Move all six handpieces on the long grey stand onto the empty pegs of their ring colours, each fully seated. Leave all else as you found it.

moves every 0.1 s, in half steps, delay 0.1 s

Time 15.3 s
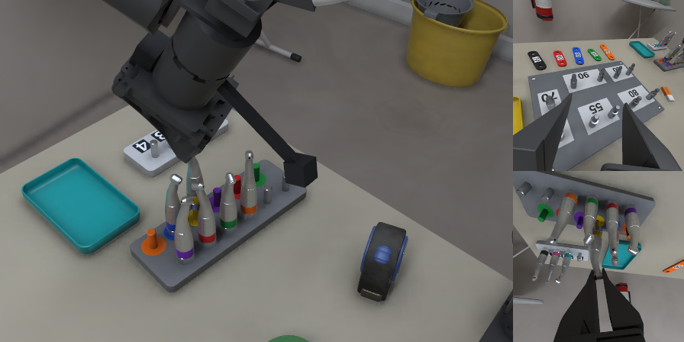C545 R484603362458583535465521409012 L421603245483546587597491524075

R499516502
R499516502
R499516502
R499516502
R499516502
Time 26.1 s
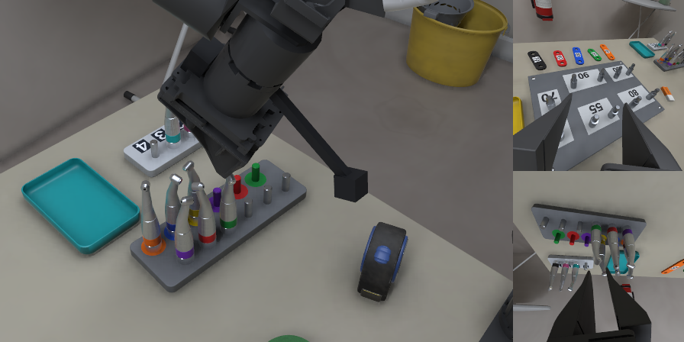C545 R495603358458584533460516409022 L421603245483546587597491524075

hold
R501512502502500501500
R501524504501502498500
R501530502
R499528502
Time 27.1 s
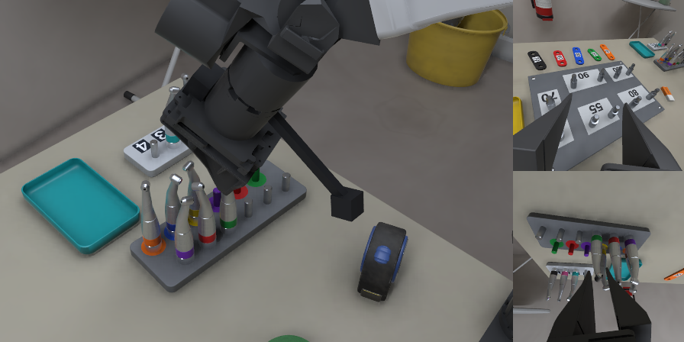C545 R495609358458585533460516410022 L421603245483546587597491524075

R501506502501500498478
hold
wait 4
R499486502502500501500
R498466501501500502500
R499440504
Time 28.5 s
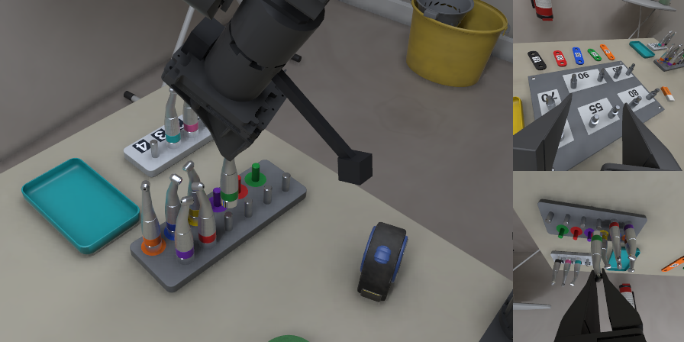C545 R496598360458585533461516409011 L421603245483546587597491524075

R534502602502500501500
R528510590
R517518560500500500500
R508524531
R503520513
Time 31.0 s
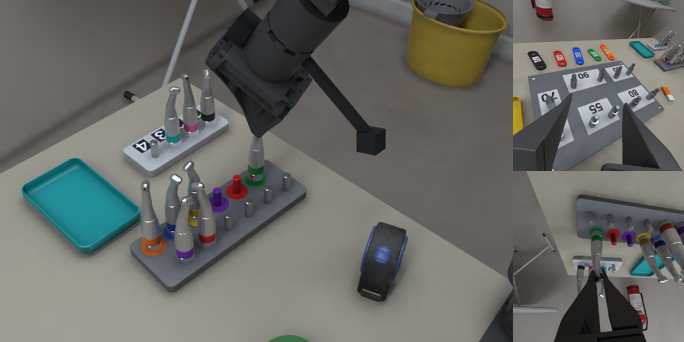C545 R503608379458584533460516410011 L421603245483546587597491524075

hold
hold
hold
R499502504502500501510
hold
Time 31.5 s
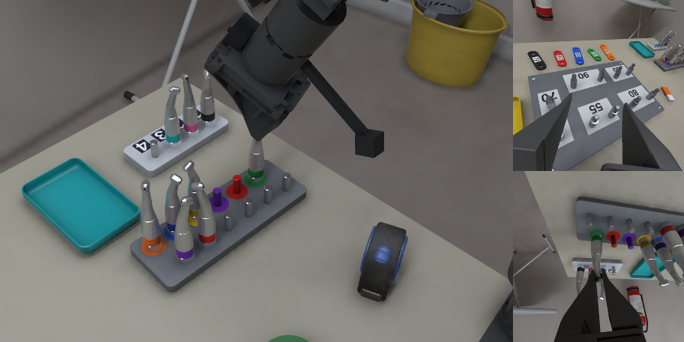C545 R503609379459585533460516410015 L421603245483546587597491524075

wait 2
R500494500
R498472499502500501500
R495452495501500502496
R482448481501498504500
R470462457497496503500
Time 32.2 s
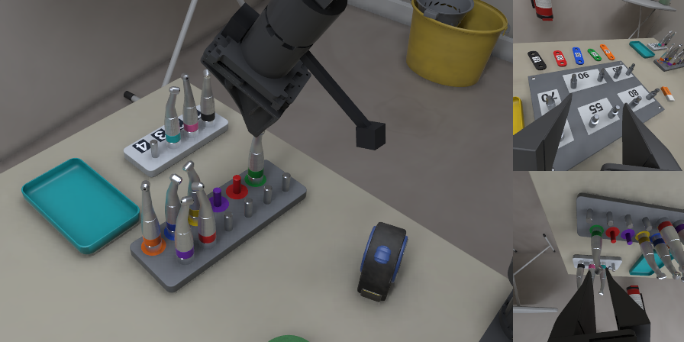C545 R503605378458585533460516410017 L421603245483546587597491524075

R451478425493494504500
R436490403488492505500
R428498395486490507500
R436506405488492505500
R455518433
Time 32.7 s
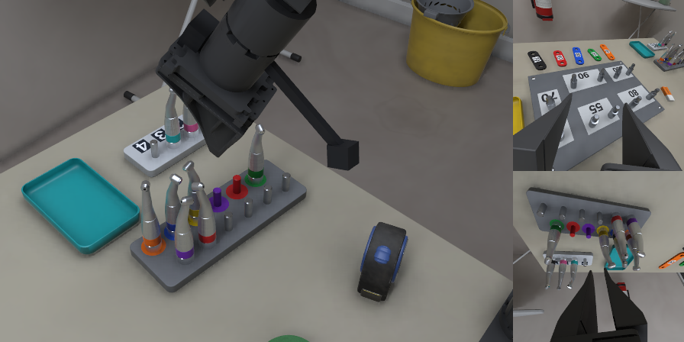C545 R491602361453585525465508407017 L421603245483546587597491524075

R474524458496498501500
hold
R496510493
hold
R500508500501500498500
hold
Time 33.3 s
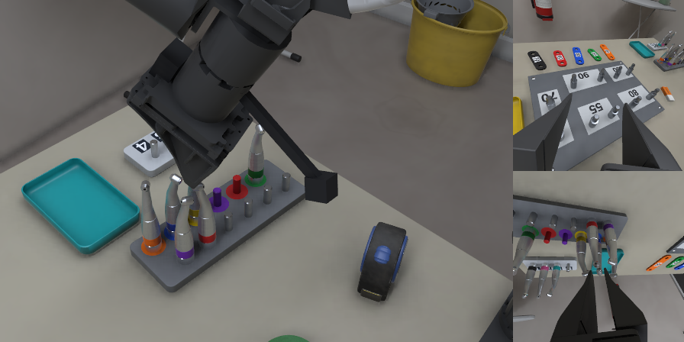C545 R486604354451585522467505406017 L421603245483546587597491524075

R501508502500498500500
R503510503
R502520501
R502526501
R502522501
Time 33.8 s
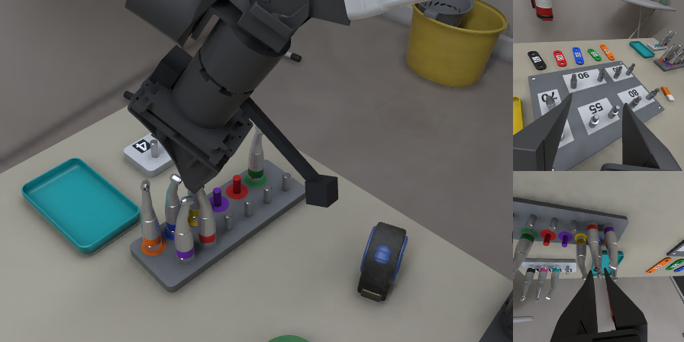C545 R487606354452585521468505406017 L421603245483546587597491524075

R501516502498500499500
hold
hold
hold
R500506500500498500483
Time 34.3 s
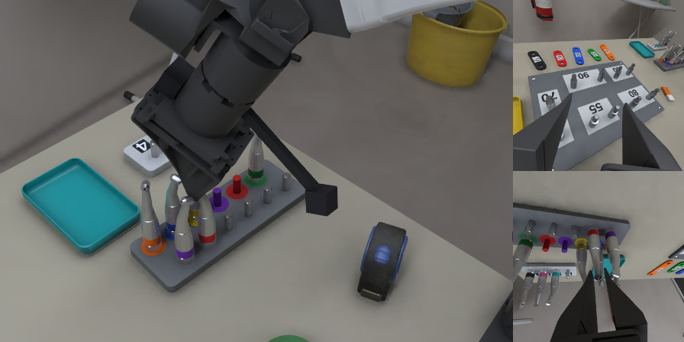C545 R487609354452585521467505406017 L421603245483546587597491524075

hold
hold
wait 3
R498486499499500502500
R498466499501500502500
R498440501
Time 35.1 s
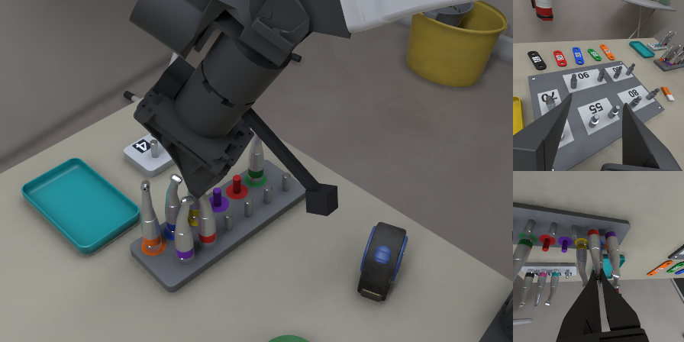C545 R487609354451585521468505405008 L421603245483546587597491524075

R502424507
R508430518
R513448536
R526472569
R533488595
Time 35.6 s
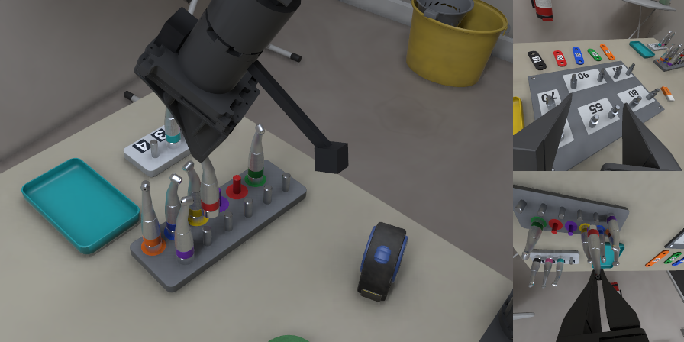C545 R489598358451585521468505405008 L421603245483546587597491524075

R532496599501498502500
R524500583
R513512553499498502500
R507522531
R501520513
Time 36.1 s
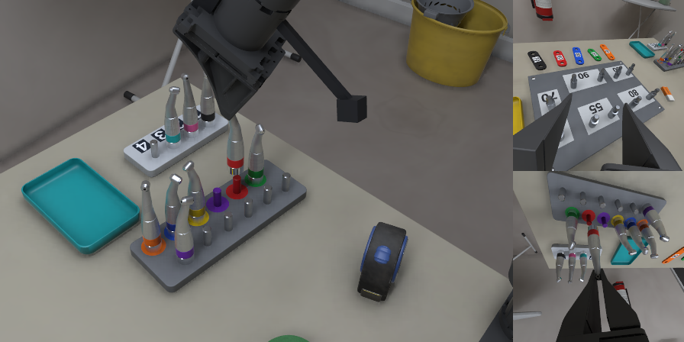C545 R495599375451585521468505405008 L421603245483546587597491524075

hold
hold
hold
R498504501
R497506503500498500500
R497508503501500498500
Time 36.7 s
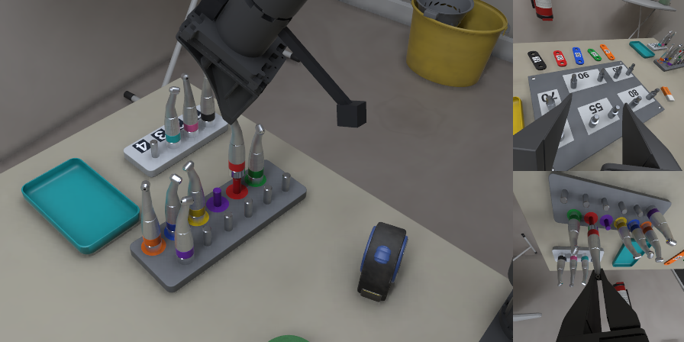C545 R495601375451585521468505405008 L421603245483546587597491524075

R497510503
R497512503
R497512503
R497514503
R498516501
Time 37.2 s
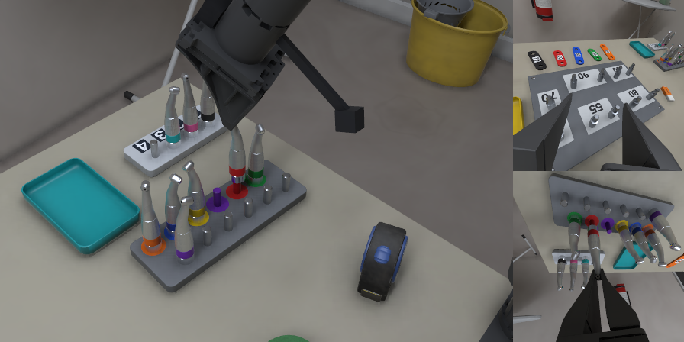C545 R495603376452585521468505405008 L421603245483546587597491524075

R499516502
R498516501
R497516503
R498516501
R498514501
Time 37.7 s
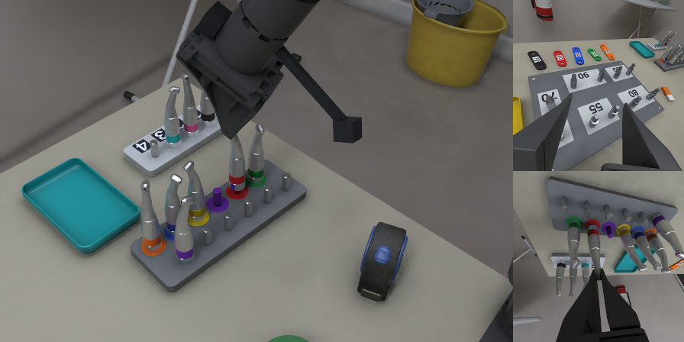C545 R495607375452586520468505405008 L421603245483546587597491524075

R498516501
R498516501
R498512501
hold
hold
R499500502
hold
R498502499
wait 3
R498502501502500501510
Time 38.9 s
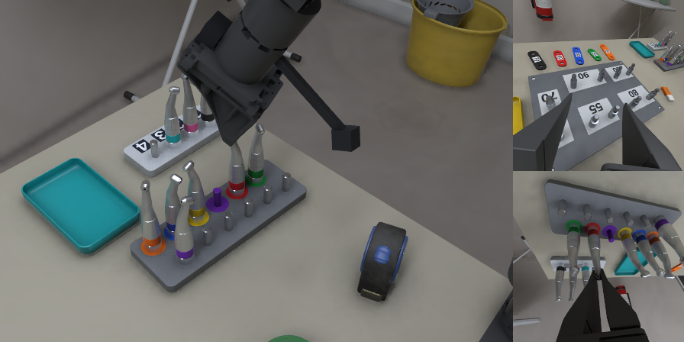C545 R495609375452585520468505405008 L421603245483546587597491524075

hold
hold
R499502502500500500500
R499492502
R498468499501500502500
R492452490501498504504
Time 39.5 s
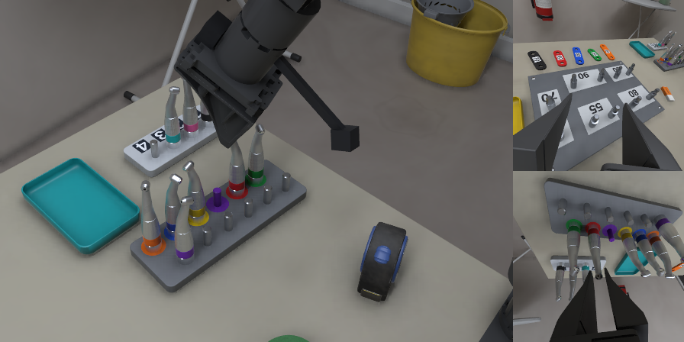C545 R495609376452585521468505405018 L421603245483546587597491524075

R484448473498494506500
R475460444492488506500
R465480410488480505500
R458494390484474504500
R451498386484474504500
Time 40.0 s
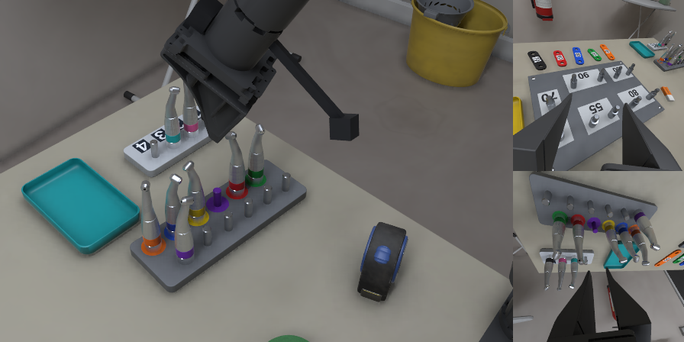C545 R491602367448584515474501403022 L421603245483546587597491524075

R459502403486478505500
R474516431491486502500
R490524460
hold
R500514492499498498500
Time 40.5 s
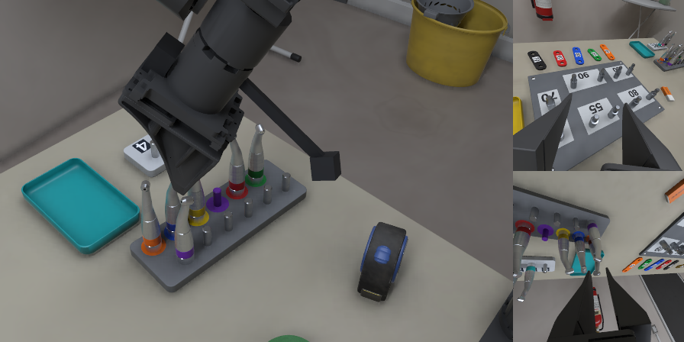C545 R484603350445583501488493401022 L421603245483546587597491524075

hold
hold
R501508498
R501514498
R501524498
